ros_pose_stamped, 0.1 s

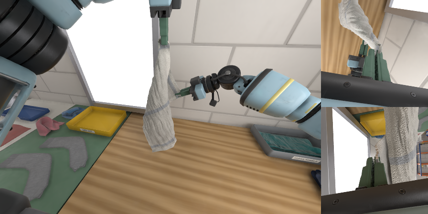R 627 32 1164, 18 85 -49, -98 12 -15, 3. L 564 91 1384, 38 2 -92, 92 3 38, 2. Base. Head 12 34. Camera 165 19 1398, 81 17 -56, 21 -98 0
right_pose: {position: {x: 0.6271, y: 0.0317, z: 1.1643}, orientation: {x: -0.601, y: 0.620, z: 0.283, w: 0.418}}
right_gripper: {position: 0.0027}
left_pose: {position: {x: 0.5644, y: 0.0909, z: 1.3842}, orientation: {x: 0.681, y: 0.706, z: 0.141, w: 0.135}}
left_gripper: {position: 0.0024}
base: {forward: 0.0000, left: 0.0000, turn_left: 0.000}
head: {pan: 0.211, tilt: 0.595}

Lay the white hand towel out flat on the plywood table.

right_pose: {position: {x: 0.6301, y: 0.0207, z: 1.1688}, orientation: {x: -0.607, y: 0.624, z: 0.250, w: 0.423}}
right_gripper: {position: 0.0000}
left_pose: {position: {x: 0.5678, y: 0.0948, z: 1.3851}, orientation: {x: 0.728, y: 0.652, z: 0.162, w: 0.136}}
left_gripper: {position: 0.0000}
base: {forward: 0.0001, left: 0.0000, turn_left: 0.000}
head: {pan: 0.210, tilt: 0.595}
